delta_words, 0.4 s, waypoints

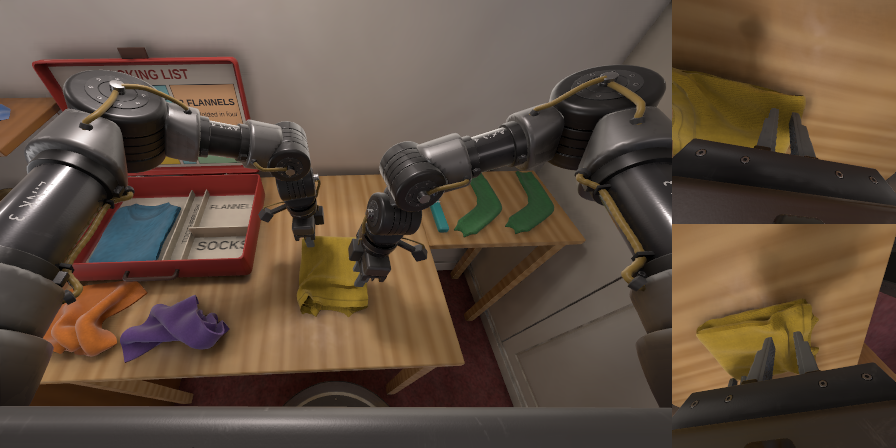R 53 547 281, -21 98 -4, 4 -4 -100, 27. L -68 581 404, 7 100 0, -3 0 100, 17. Base. Head 0 52. Camera 626, 0 79 62, 100 0 0

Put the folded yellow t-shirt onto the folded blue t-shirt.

R right 2 up 3 away 46 tipnear 2 tipright 3 open 11 L up 9 away 5 tipnear 4 open 14 B500500500
